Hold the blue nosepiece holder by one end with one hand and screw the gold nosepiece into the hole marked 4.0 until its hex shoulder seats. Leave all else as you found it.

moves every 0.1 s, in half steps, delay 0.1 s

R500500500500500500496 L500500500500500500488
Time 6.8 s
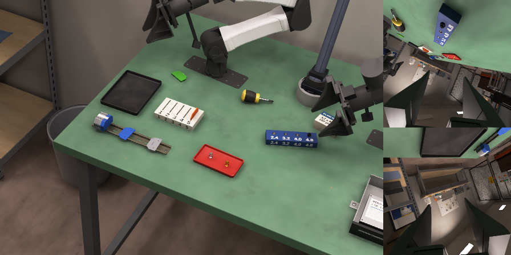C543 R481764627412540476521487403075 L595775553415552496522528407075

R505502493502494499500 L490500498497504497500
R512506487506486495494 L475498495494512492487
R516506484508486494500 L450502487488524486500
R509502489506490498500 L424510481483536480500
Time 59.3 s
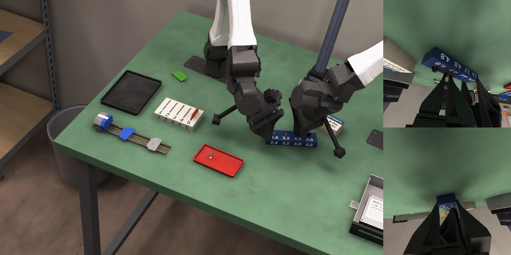C543 R571797568573568498502500600040 L591797569485579559406507466008

L507500496502560496510
L503502497500532497509
hold
hold
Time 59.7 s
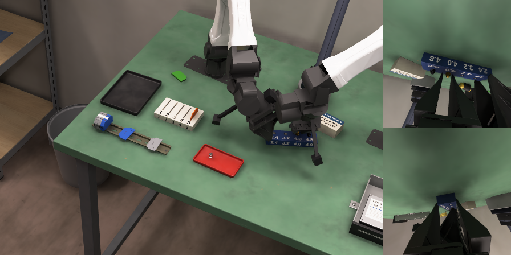C543 R571797568573568498502500600040 L592797569503578562401509493017

L497504497498496501500
L493502498498466504500
L493502501495432507500
L492502499494402508500
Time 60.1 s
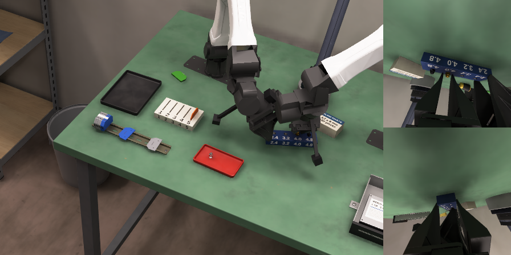C543 R571797568573568498502500600040 L591797569493579561403508479017

L490500495495384507500
L489498496495376507500
L490496498498378507500
L493496495498378507500
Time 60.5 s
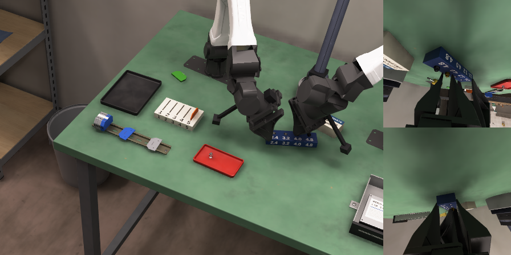C543 R571797568573568498502500600040 L589797569446579530455502411017

L496498493498378507500
L499500493497386505500
L499500493495398504500
L500500494495422504500
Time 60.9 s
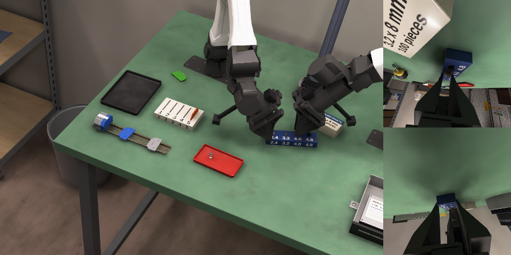C543 R571797568573568498502500600040 L588796567437577486522501403017

L497500497497444503482
L502500499498470501500
hold
hold
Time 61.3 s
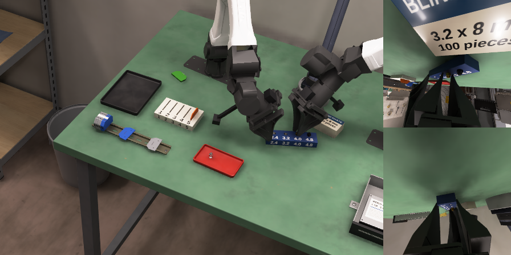C543 R571797568573568498502500600040 L588796567444575465553500415017

hold
L500502500499498498500
hold
hold
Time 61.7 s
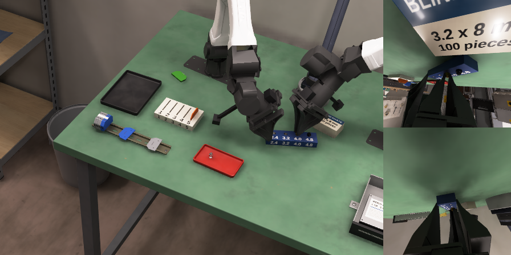C543 R571797568573568498502500600040 L588796567444575464553499415008

hold
hold
L500504503503534497500
L498504504505568496500
L499506508506598498500
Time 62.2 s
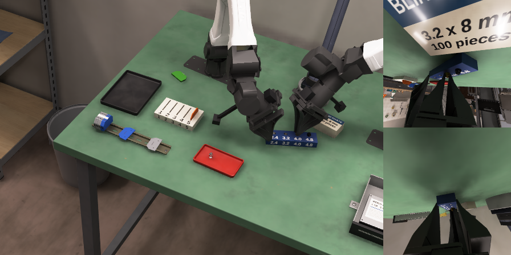C543 R571797568573568498502500600040 L588796567440576478535500406008

L502506509505610496500
L504506507503618495500
L505506506505620493500
L508506506505624493500
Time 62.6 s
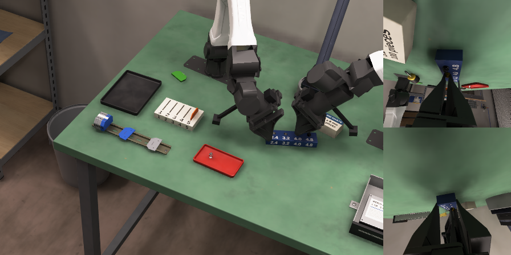C543 R571797568573568498502500600040 L589797568446579527458503409008

L510504505505622493500
L510502502505616493500
L508500501506604495500
L506500500505584496500
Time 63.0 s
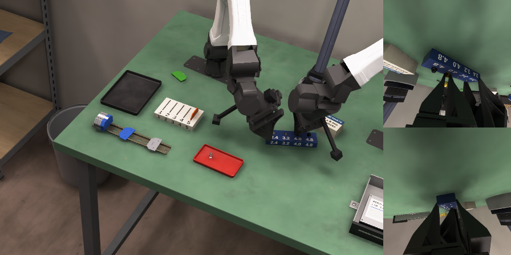C543 R571797568573568498502500600040 L591797569490579560404508474008

L504500502503558497510
L503502500500532497509
hold
hold
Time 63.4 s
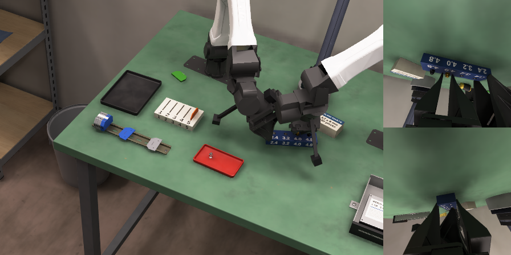C543 R571797568573568498502500600040 L592797569503579561401509493017

L497504500500496500500
L494502500500466503500
L494502502498432507500
L491502502495402507500
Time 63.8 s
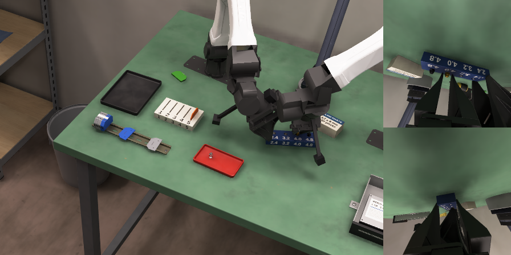C543 R571797568573568498502500600040 L591797569488579560405507471017

L490502498495386507500
L489500496495376507500
L492496496498378507500
L492496494498378507500
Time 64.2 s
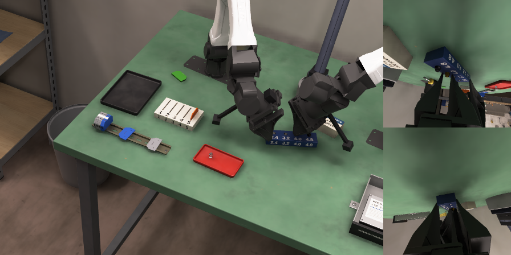C543 R571797568573568498502500600040 L589797568446579530455503411017

L496496493498378507500
L499500493497388505500
L499500493495398504500
L500500494497422503500
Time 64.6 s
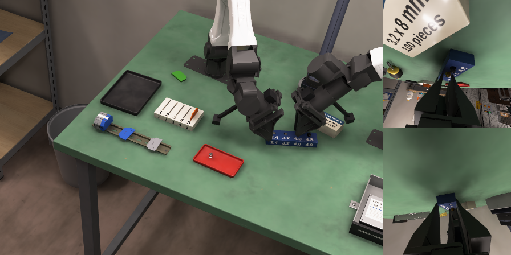C543 R571797568573568498502500600040 L588796567440576476537500407017

L500500497497446503482
L502502499497470500500
hold
hold
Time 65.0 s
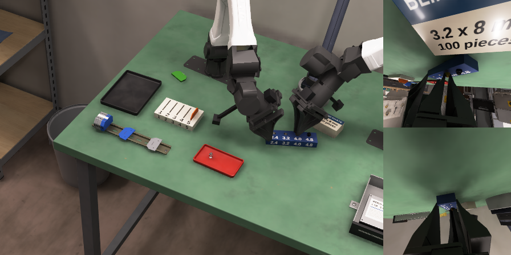C543 R571797568573568498502500600040 L588796566444575464554500416008

hold
hold
L501504504503536497500
L502506506505574496500
L503510510506608495500
